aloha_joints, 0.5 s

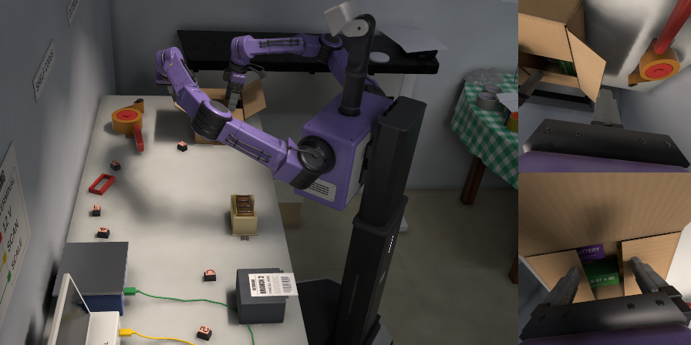R joints 110 37 84 95 -46 -102 53, 537 -109 966, 14 11 -98, -60 80 0, 93. L joints 120 29 68 71 -33 -64 -2, 664 70 1045, 37 -52 -77, 81 59 -1, 0. Torso joints 640. Base. Camera -462 1522 1971, 38 -73 -57, -86 -51 7
[2.094, 0.504, 1.183, 1.247, -0.583, -1.111, -0.038, 0.00, 1.918, 0.643, 1.462, 1.654, -0.796, -1.787, 0.923, 0.99, 0.640, 0.000, 0.000, 0.000]

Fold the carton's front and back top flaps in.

[1.958, 0.514, 1.164, 1.225, -0.658, -0.982, -0.153, 0.00, 1.914, 0.644, 1.462, 1.651, -0.798, -1.784, 0.919, 0.99, 0.640, 0.000, 0.000, 0.000]
